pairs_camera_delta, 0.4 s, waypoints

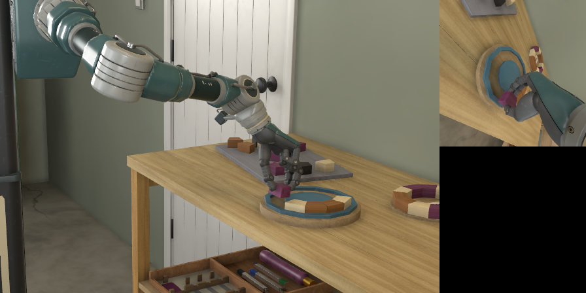R 135 86 1622, 7 98 -18, 84 3 54, 27, tips 15 26 124, 24 68 125, 6 68 125, -10 42 56, -22 42 51. Base. Camera 565, 2 -97 -25

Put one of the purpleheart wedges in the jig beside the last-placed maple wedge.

position x=+2 y=+3 z=+6 rotation rx=+0.8 ry=+0.1 rz=-0.4 grip=-15 thumb thumb_x=+2 thumb_y=+19 thumb_z=-5 index index_x=-1 index_y=-10 index_z=-2 middle middle_x=-1 middle_y=-10 middle_z=-3 ring ring_x=+0 ring_y=+0 ring_z=+0 little little_x=+1 little_y=+0 little_z=+0 | base forward=+0 left=+0 turn_left=+0.0
